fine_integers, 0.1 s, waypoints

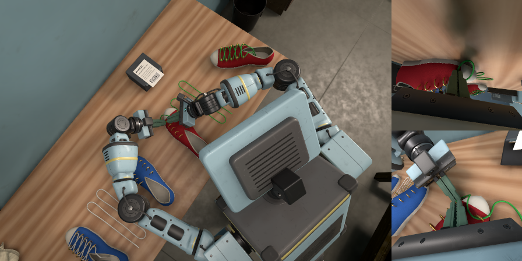R 580 90 66, 37 68 -62, 73 -63 -25, 3. L 597 124 43, -30 -69 -66, 91 -40 1, 1. Base. Camera 321 182 1175, 14 -13 -98, -64 -77 1
58017,9019,6638,-22536,-8778,-8900,305,59703,12441,4281,21017,13599,-9477,91,0,0,0

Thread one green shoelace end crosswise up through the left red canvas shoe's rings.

58048,8847,6725,-22605,-8736,-8906,31,59748,12425,4296,21010,13596,-9428,3,15,19,-7
